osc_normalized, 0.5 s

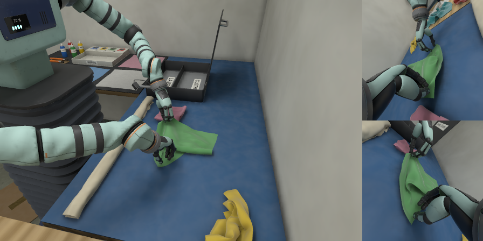R 483 -65 23, 2 3 -100, 50 87 3, 15, tips 13 26 105, 18 54 105, 4 54 105. L 428 116 50, 2 -2 -100, -76 64 -3, 0, tips 13 -35 103, 17 -46 104, 3 -48 104. Base. Camera 662 -528 527, -21 79 -58, 97 25 0

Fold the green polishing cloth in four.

[-0.020, -0.013, 0.046, 0.005, -0.003, -0.190, 0.42, -0.002, -0.013, -0.001, 0.000, 0.016, 0.001, 0.000, 0.013, 0.000, 0.000, 0.000, 0.000, 0.000, 0.000, 0.000, 1.00, 0.000, 0.000, 0.000, 0.000, 0.000, 0.000, 0.000, 0.000, 0.000, 0.000, 0.000, 0.000]
